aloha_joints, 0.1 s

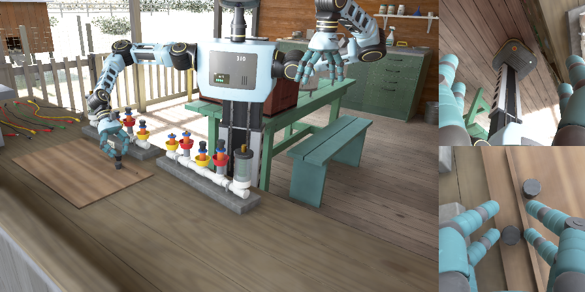R joints 57 94 -84 107 -53 39 -160, 429 -346 929, 36 55 -75, 83 -55 -1, 28, tips 19 -21 131, 19 23 131, -19 23 131, -19 -23 131. L joints 161 72 -125 110 -59 115 -11, 349 339 1254, 0 0 -100, 64 -77 0, 112, tips 19 66 131, 19 -66 131, -19 -66 131, -19 66 131. Torso joints 750. Base. Camera 1413 355 1465, -88 -27 -40, -31 95 3
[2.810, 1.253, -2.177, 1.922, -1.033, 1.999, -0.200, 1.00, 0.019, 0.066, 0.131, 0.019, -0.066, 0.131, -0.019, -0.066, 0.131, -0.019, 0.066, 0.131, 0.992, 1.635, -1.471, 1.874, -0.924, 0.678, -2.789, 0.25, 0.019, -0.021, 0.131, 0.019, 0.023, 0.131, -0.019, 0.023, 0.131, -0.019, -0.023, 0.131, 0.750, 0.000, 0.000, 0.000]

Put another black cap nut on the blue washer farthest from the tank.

[2.811, 1.255, -2.177, 1.923, -1.033, 2.000, -0.199, 1.00, 0.019, 0.066, 0.131, 0.019, -0.066, 0.131, -0.019, -0.066, 0.131, -0.019, 0.066, 0.131, 0.986, 1.630, -1.477, 1.870, -0.923, 0.666, -2.798, 0.16, 0.019, -0.017, 0.130, 0.019, 0.018, 0.130, -0.019, 0.017, 0.130, -0.019, -0.017, 0.130, 0.750, 0.000, 0.000, 0.000]
